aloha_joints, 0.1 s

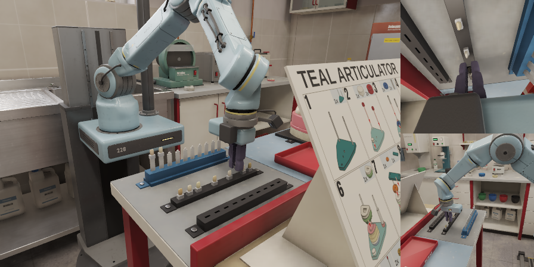R joints -24 50 -34 87 15 63 53, 639 35 43, 0 0 -100, -100 1 0, 7. Torso joints 531. Base. Camera 997 -347 283, -75 58 -32, 61 79 1
[-0.417, 0.865, -0.596, 1.519, 0.260, 1.094, 0.928, 0.10, 0.531, 0.000, 0.000, 0.000]

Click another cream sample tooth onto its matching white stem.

[-0.425, 0.815, -0.616, 1.516, 0.209, 1.154, 0.923, 0.01, 0.531, 0.000, 0.000, 0.000]
